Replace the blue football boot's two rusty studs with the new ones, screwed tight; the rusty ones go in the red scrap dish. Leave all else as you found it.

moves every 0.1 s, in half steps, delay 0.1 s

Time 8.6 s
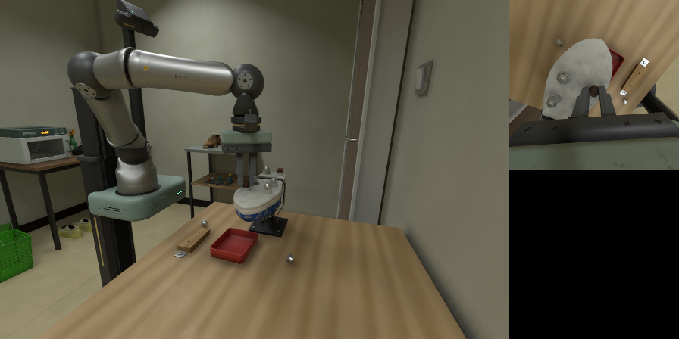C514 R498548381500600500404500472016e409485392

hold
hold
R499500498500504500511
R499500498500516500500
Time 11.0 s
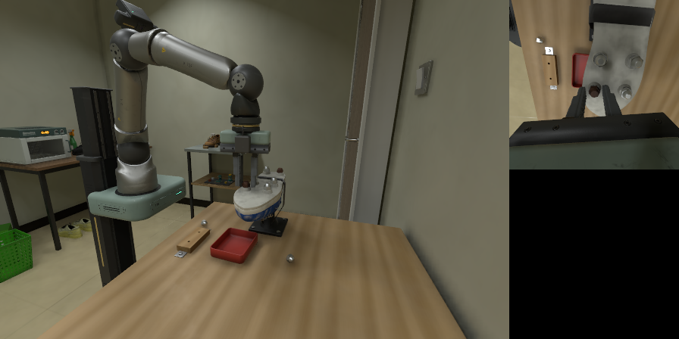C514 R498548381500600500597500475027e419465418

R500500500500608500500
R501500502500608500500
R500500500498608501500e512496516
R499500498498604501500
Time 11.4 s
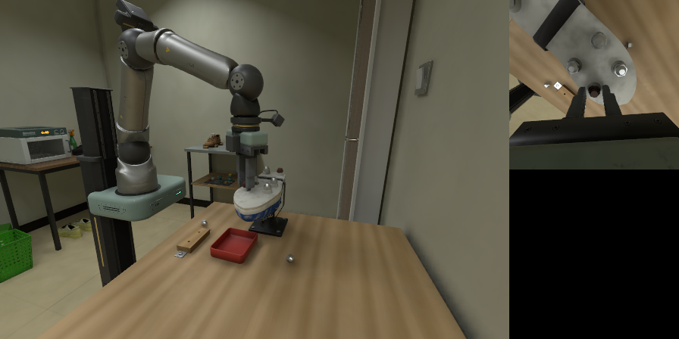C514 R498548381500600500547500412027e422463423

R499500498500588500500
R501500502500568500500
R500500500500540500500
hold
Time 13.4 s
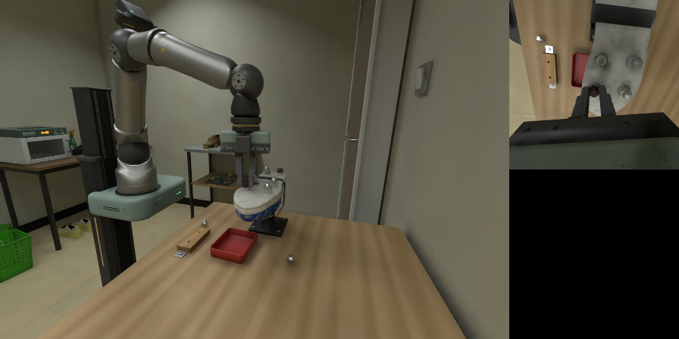C514 R498548381500600500600500499016e419465417

R498500501500392500500
R498500501500392500500
R498500501500392500500e486516470
R498500501501390502500
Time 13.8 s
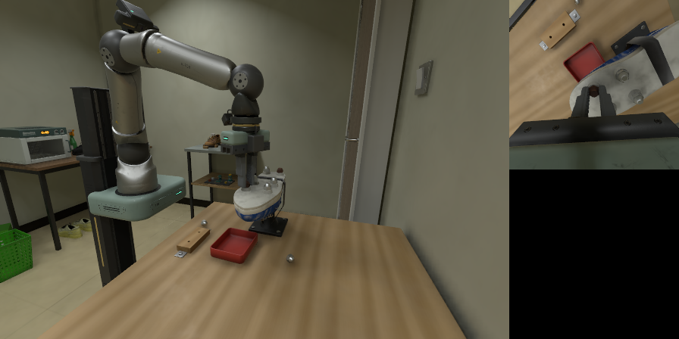C514 R498548381500600499568500573016e416468412

R497500500501392502500
R497500500500392500500e486520470
R497500500500392500500
R497500500501392502500
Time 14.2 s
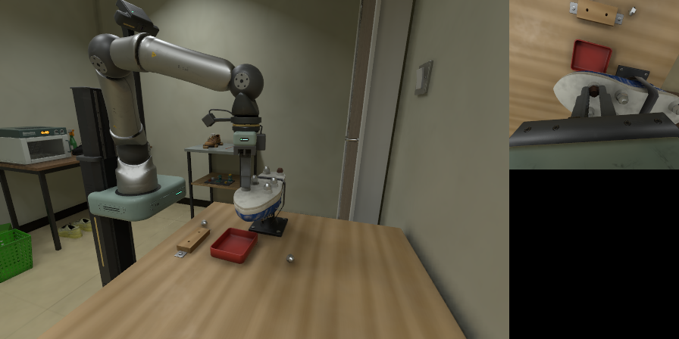C514 R498548381500600500492500600016e413472406

R497500500501390502500e491526467
R499500498500390500500
R499500498500392500500e490530468
R499500498500392500500
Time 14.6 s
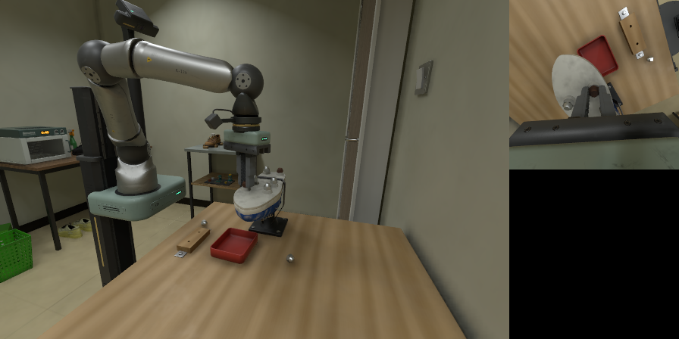C514 R498548381500600500421500561016e410477399

R499500498500392500500
R499500498500394500500e496530473
R499500498500410500500
R499500498500432500500
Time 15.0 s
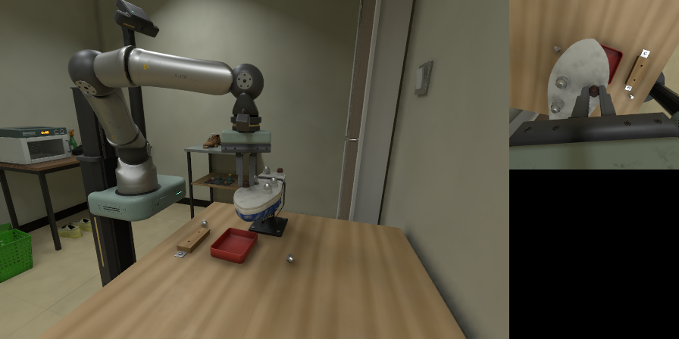C514 R498548381500600500401500486016e409484393

R499500498500462500500
R499500498500486500500
hold
hold
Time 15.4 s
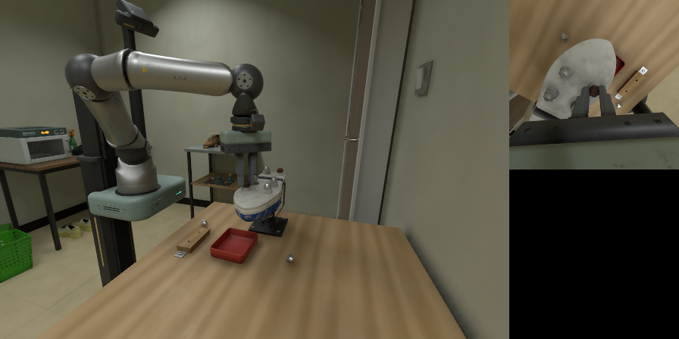C514 R498548381500600500408500461016e408486391

R499500498500506500511
R499500498500516500500
R500500500500552500500e504488509
R501500502500590503500
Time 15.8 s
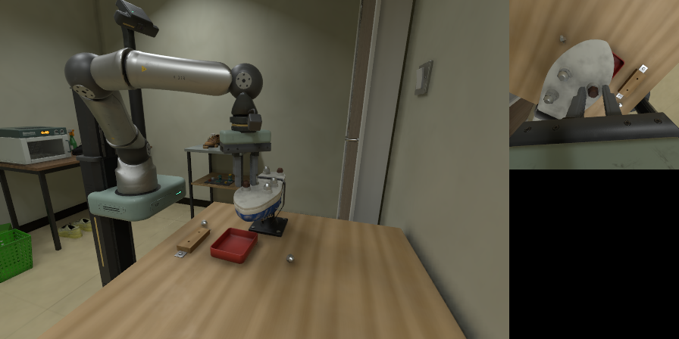C514 R498548381500600500404500471027e408485391

R501500502500606500500e507472524
R501500502500608500500
R500500500500608500500
R500500500500608500500e508472529
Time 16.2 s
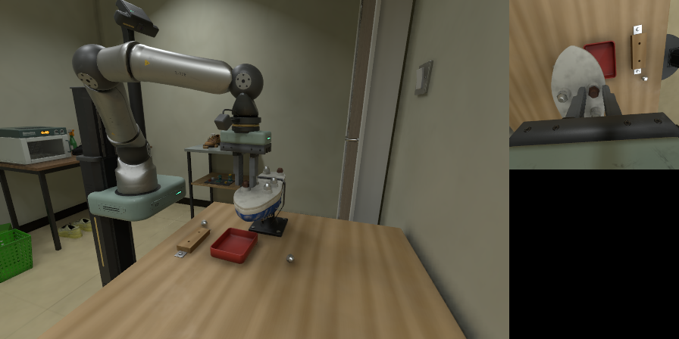C514 R498548381500600500412500548027e409480396

R498500501500608500500
R500500500500608500500e511478526
R501498502500608500500
R499500498501608502500
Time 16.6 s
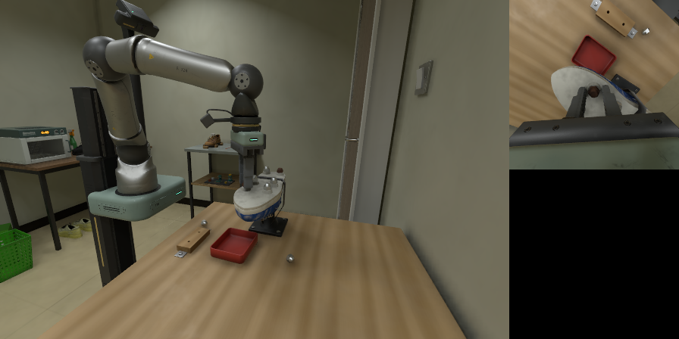C514 R498548381500600500476500597027e411474403

R500500500501608502500e514482527
R500500500500606500500
R500500500498606501500
R500500500498608501500e513486525
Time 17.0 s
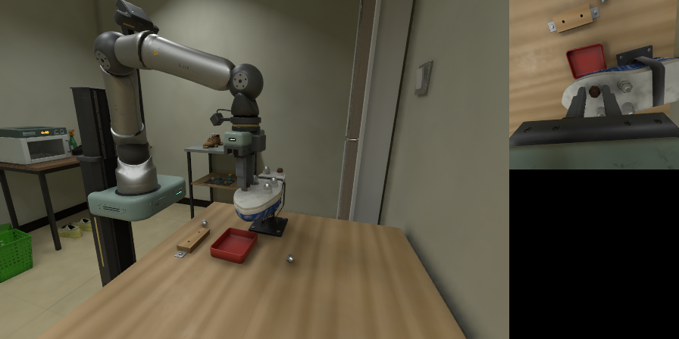C514 R498548381500600500555500584027e414470409

R500500500500608500500
R499500498500608500500
R501500502500608500500
R501500502500608500500e511490522
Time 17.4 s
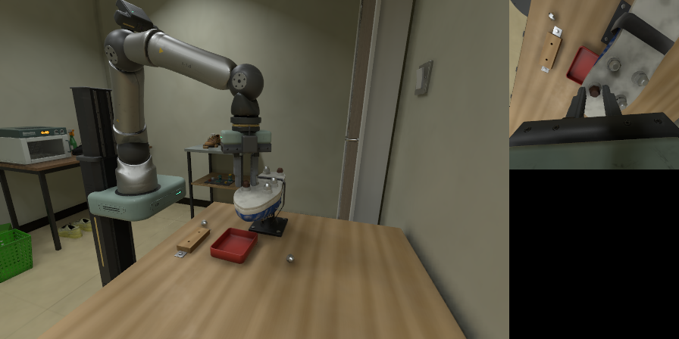C514 R498548381500600500599500516027e418466415

R500498500500608500500
R500500500500608500500
R500500500500608500500
R500500500498608501500e511494519
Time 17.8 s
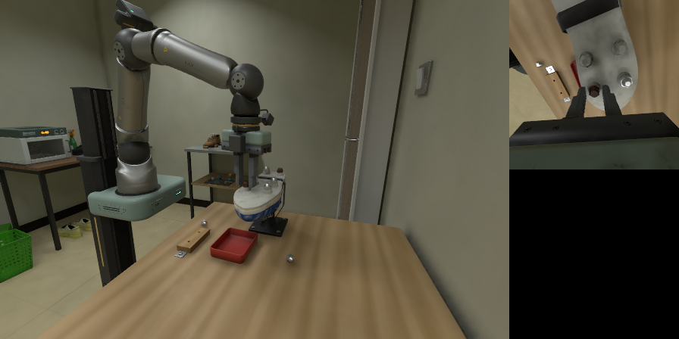C514 R498548381500600500579500438027e420464420

R500500500498608501500
R499500498500604500500
R500500500500590500500
R500500500500570500500
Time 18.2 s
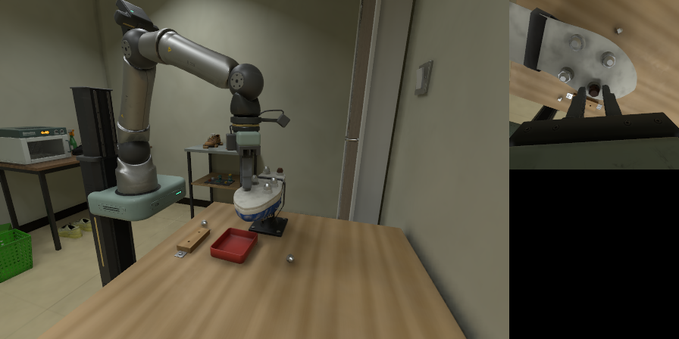C514 R498548381500600500511500401027e423463425

R500500500500538500500
R500500500500512500500
hold
R500500500500498500473
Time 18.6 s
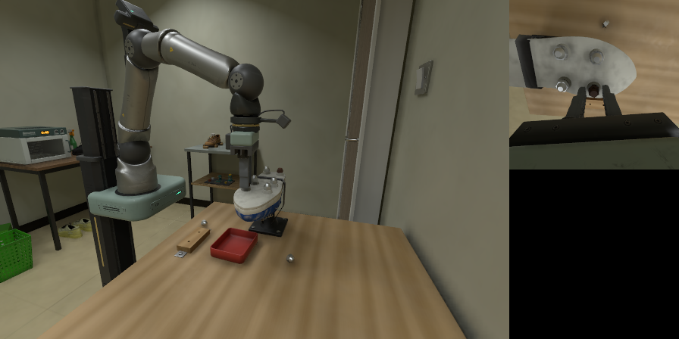C514 R498548381500600500486500401027e425463427

hold
R500500500500500500500
hold
R500500500500492500500
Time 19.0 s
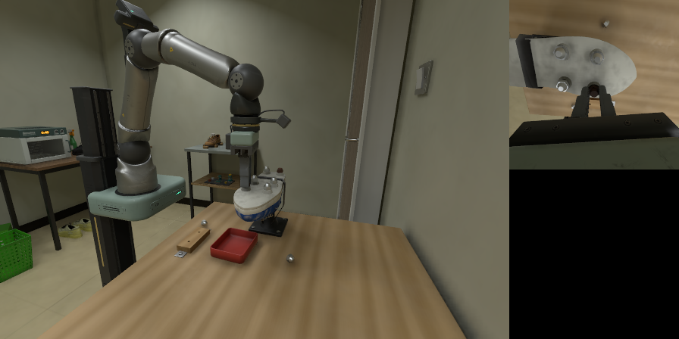C514 R498548381500600500487500401016e425463427

R500500500500454500500e491502487
R500500500500414500500
R500500500500394500500
R500500500500392500500
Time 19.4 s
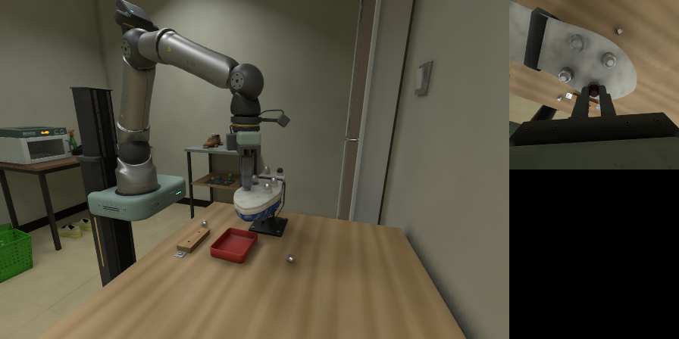C514 R498548381500600500531500405016e423463425

R500500500502392499500e484508474
R500500500500390500500
R500498500500390500500
R500498500500392500500e484510474
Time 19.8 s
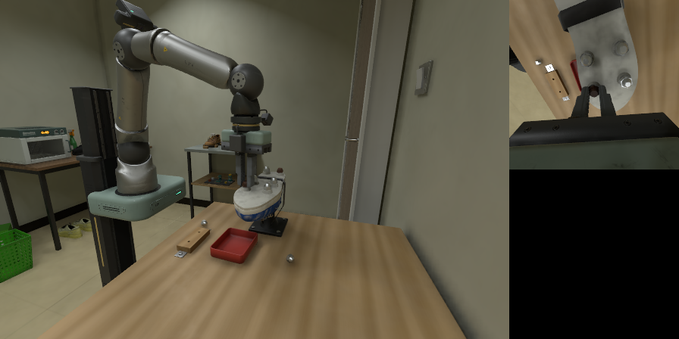C514 R498548381500600500591500459016e420464420

R498498501502392499500
R498498501502390499500
R498498501500390500500
R498498501500392500500e488514472
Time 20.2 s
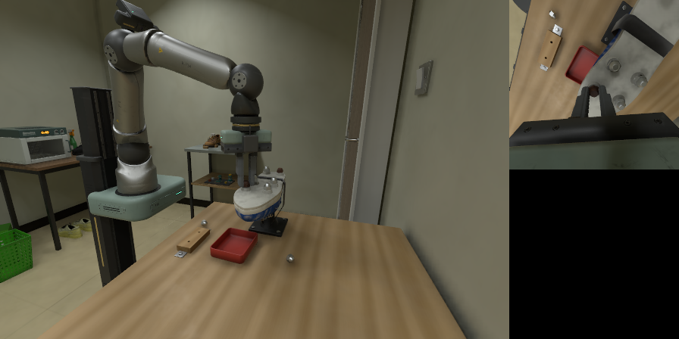C514 R498548381500600500592500540016e417466415

R498498501501392502500
R498498501501392502500
R497498500500392500500e486518470
R497498500500390500500
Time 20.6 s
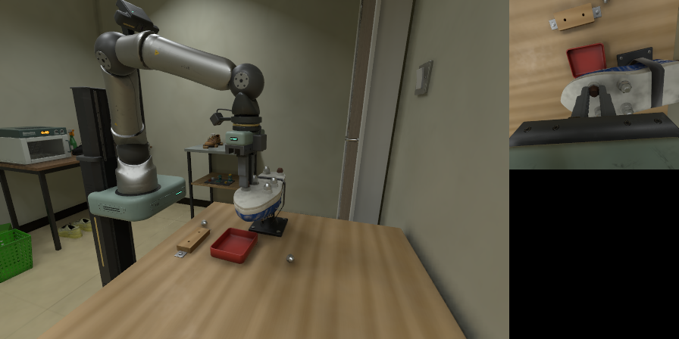C514 R498548381500600500533500594016e414470409

R497496500500390500500
R497496500500392500500e488522469
R497496500500392500500
R497496500500392500500
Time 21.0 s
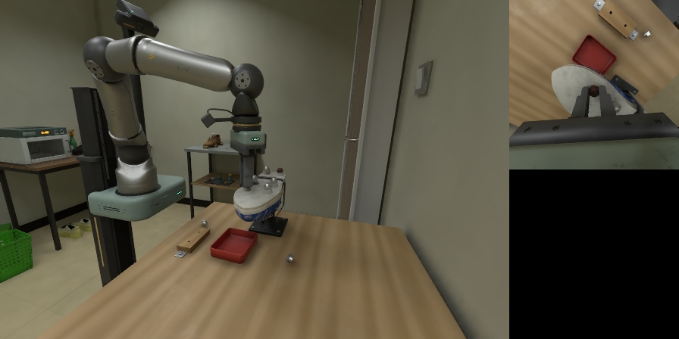C514 R498548381500600500452500588016e411474402

R497496500500392500500e491528470
R499496498500390500500
R499496498500392500500
R499496498500394500500e493530473
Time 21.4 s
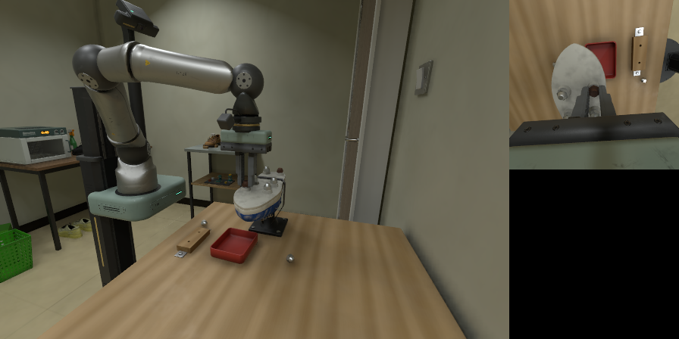C514 R498548382500600500403500524016e409480396

R499496498500410500500
R499496498500430500500
R499496498500462500500
R499496498500488500500
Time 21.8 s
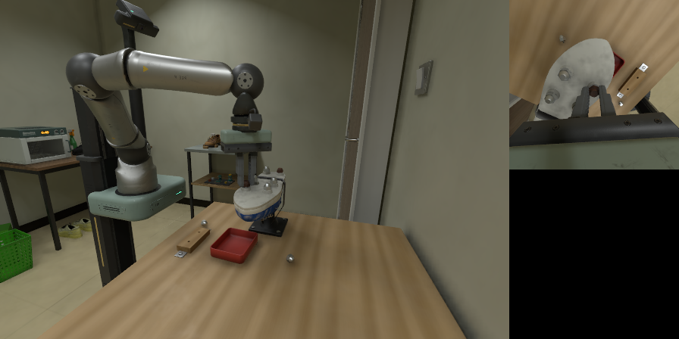C514 R498548381500600500407500464016e408485391

hold
hold
R500500500500500500500
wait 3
R499498498500506500511
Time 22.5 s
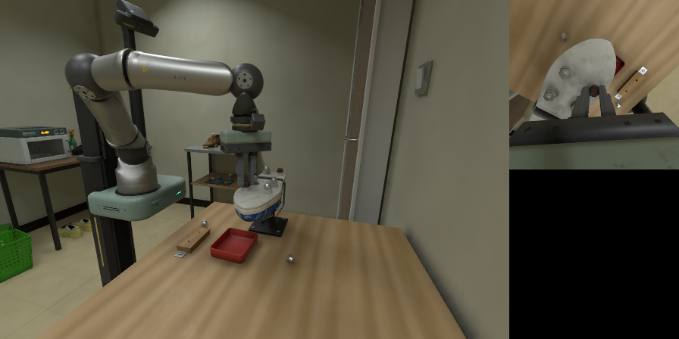C514 R498548381500600500408500461016e408486391

R499496498500516500500
R499496498500552500500
R500500500501588502500
R500500500500604500500e507474524
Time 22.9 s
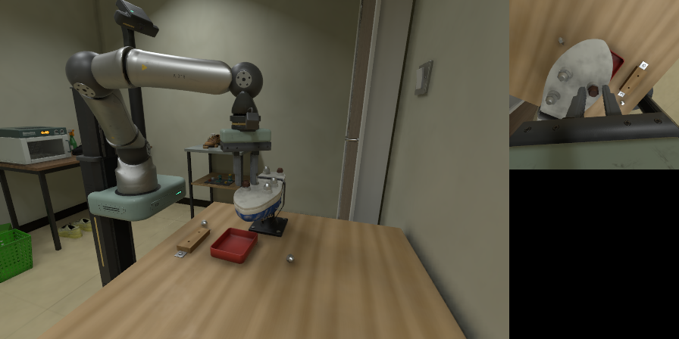C514 R498547381500600500402500480027e408484392

R500500500498608501500
R500500500500608500500
R501498502500608500500e508474526
R500500500500608500500
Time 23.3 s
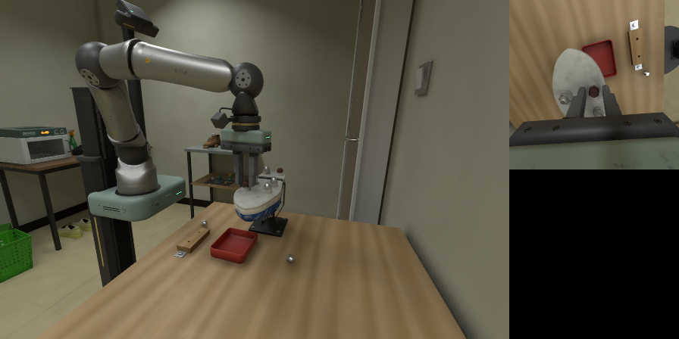C514 R498547381500600500418500557027e410477399

R500502500500608500500
R500500500500608500500e512478528
R500500500500608500500
R500500500500608500500
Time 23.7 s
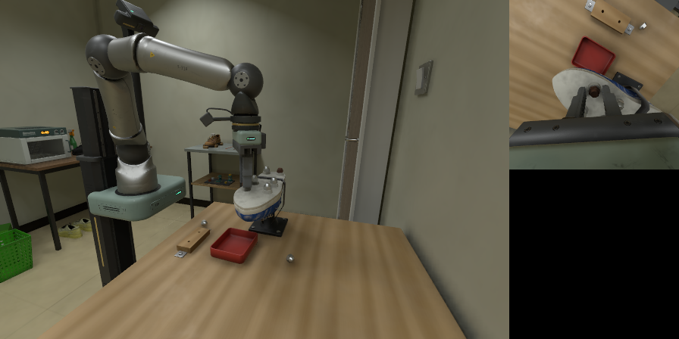C514 R498547381500600500486500599027e412472405

R498500501501608502500e513484525
R500500500500608500500
R502500499500608500500
R501500502500608500500e512490524
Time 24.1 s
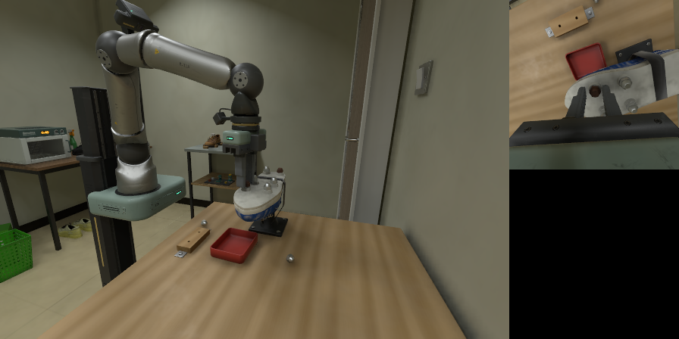C514 R498548381500600500564500577027e415468411

R500500500500608500500
R499500498500606500500
R500500500500608500500
R500502500500608500500e512492521
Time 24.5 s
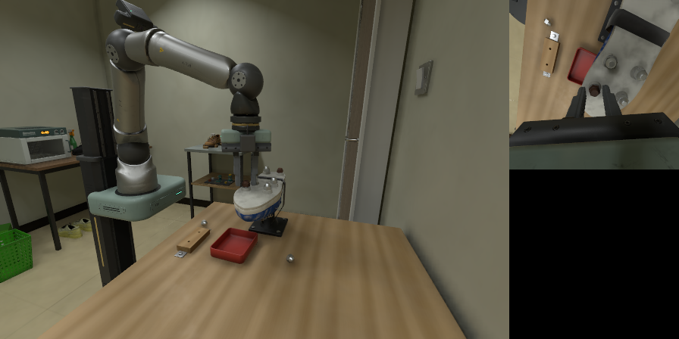C514 R498547381500600500600500506027e418466417

R500500500500608500500
R500500500500608500500
R501500502500608500500
R500500500500608500500e512496516
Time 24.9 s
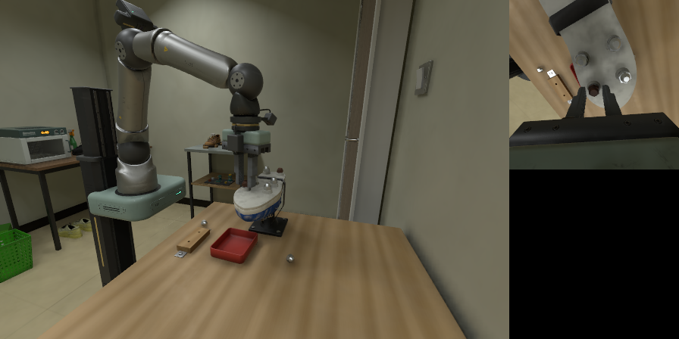C514 R498548381500600500572500430027e421464422

R500500500498604501500
R499500498500590500500
R501500502500568500500
R499500498500538500500
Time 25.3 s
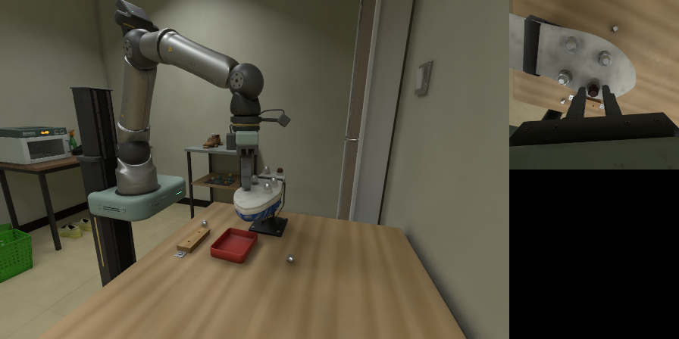C514 R498548381500600500504500400027e424463426

R500500500500512500500
hold
R500500500500500500473
hold
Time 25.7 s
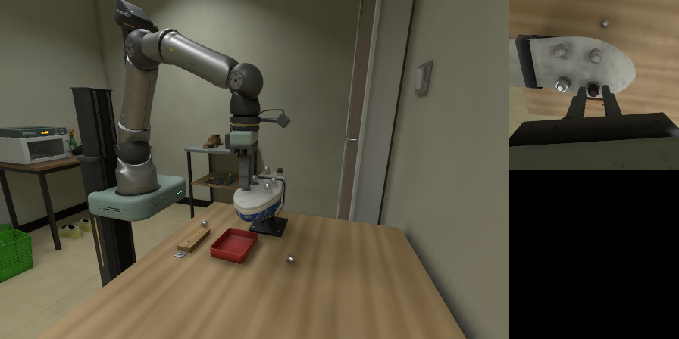C514 R498548381500600500486500401027e425463427

hold
hold
R499500498500492500500
R499500498500456500500
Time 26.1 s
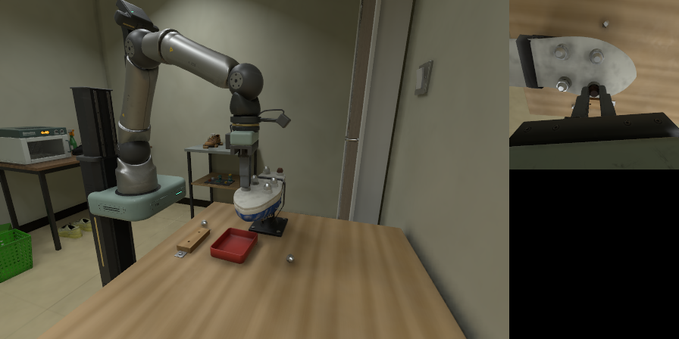C514 R498548381500600500487500401016e425463427

R499500498500420500500e489504481
R499500498500404500500
R499498498500400500500
R499498498500400500500
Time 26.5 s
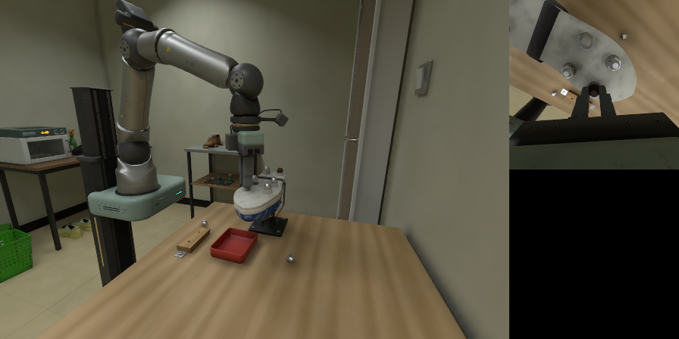C514 R498548381500600500545500410016e423463424

R499498498500400500500e486506476
R499498498500400500500
R499498498500400500500
R499498498500402500500
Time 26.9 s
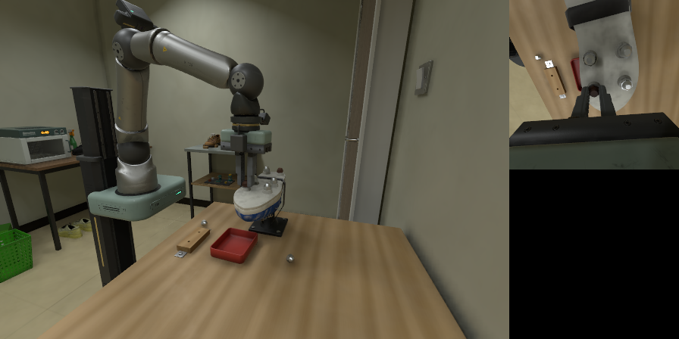C514 R498548381500600500594500467016e420464420

R499496498500402500500e486510476
R499496498500400500500
R497496500500400500500
R497496500500400500500
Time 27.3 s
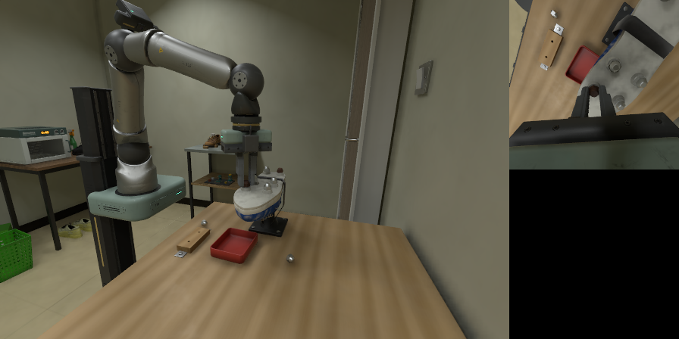C514 R498548381500600500591500540016e417466415

R497496500500400500500e486514473
R497496500500402500500
R497494500500402500500
R497494500500400500500e488516472
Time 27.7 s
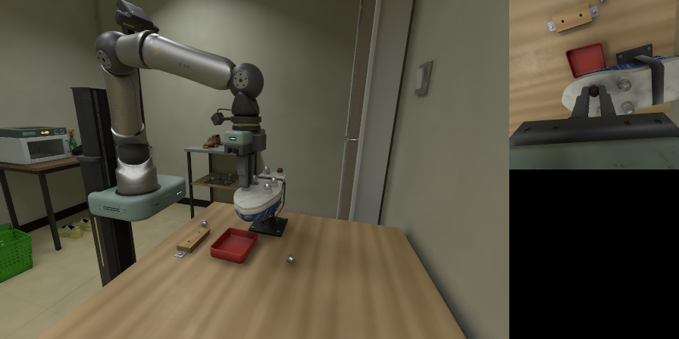C514 R498548381500600500539500592016e414469410

R497494500500400500500
R497494500500400500500
R497494500500404500500e490522472
R499494498500418500500
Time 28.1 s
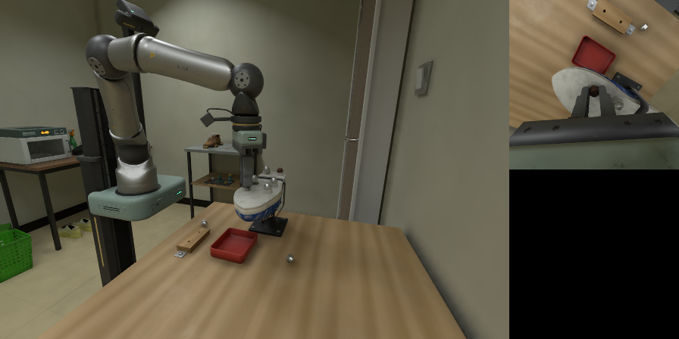C514 R498547381500600500464500593016e412473404

R500500500501436502500
R501500502500464500500
hold
hold
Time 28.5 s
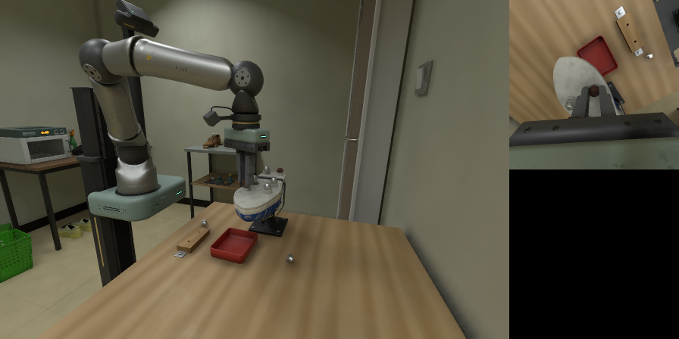C514 R498547381500600500431500573016e410476400

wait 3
R501502502
hold
R501502502
hold
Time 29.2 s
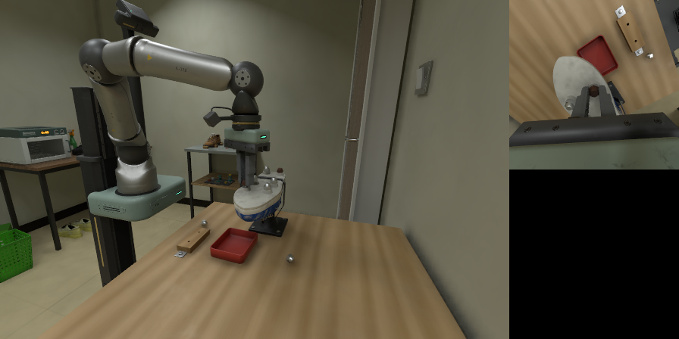C514 R498547381500600500432500573016e410476400

hold
R500474500499494498500
R497450500495484496500
R483454504488464489500e455472512
R471470508481444484500e426468513
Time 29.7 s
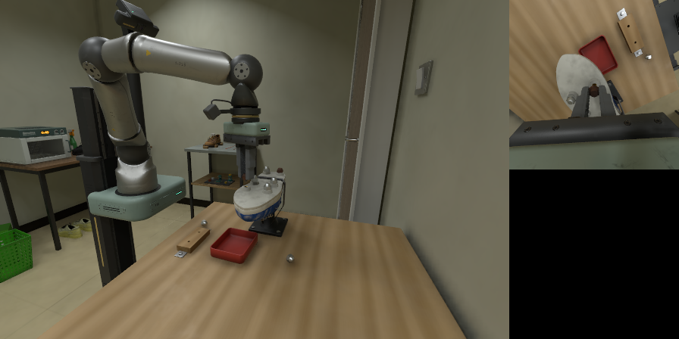C514 R498542381502600499428502569016e409474402

R466480507477436482500e415470515
R469486507476436483500e417476517
R469490507472436485500e421480516
R471492508468438489500e424486514
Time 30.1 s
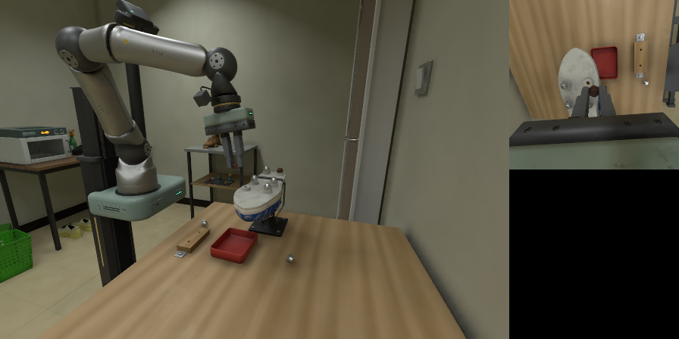C514 R491537383518597486406521528016e392468405

R477504506464440491500
R484518502463440492500
R492532499461442493500
R496542498458444496500
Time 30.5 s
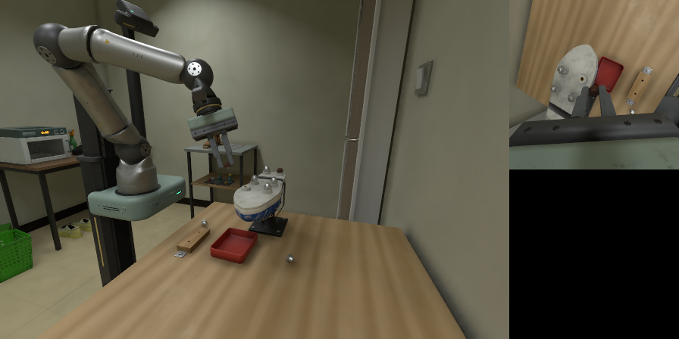C514 R486538384535590473407529476016e378466408

R500550497454446498500
R502556499453448499500e500492510
R502570499456454499500e514502495
R499584498464464501500e520528462
